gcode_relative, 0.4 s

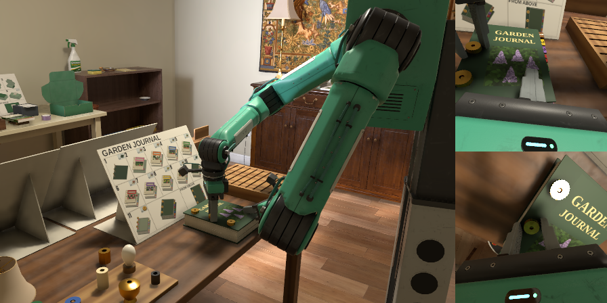R 484 36 62, 0 0 -100, 46 -89 0, 33. L 391 -41 60, 83 -40 -39, -44 -90 -1, 0. Base. Camera 131 1123 612, 26 -92 -29, -96 -28 3

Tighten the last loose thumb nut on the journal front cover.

T1 G91 G1 X0.2 Y-0.4 Z0.0 A-0.3 B-0.2 C46.4 S33.0
